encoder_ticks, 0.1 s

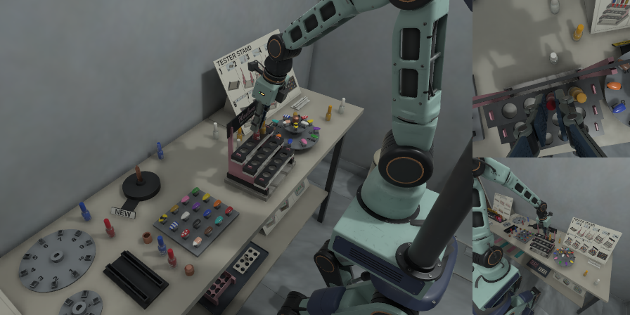R joints -13 8 -23 124 10 34 -21, 463 -53 180, 26 0 -97, 7 -100 2, 13. Torso joints 313. Base. Camera -21 687 796, 46 -60 -65, -79 -61 0
1898,2143,1786,3463,2160,2431,1813,13,313,0,0,2048

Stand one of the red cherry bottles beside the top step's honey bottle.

1895,2144,1785,3462,2153,2434,1820,23,313,0,0,2048
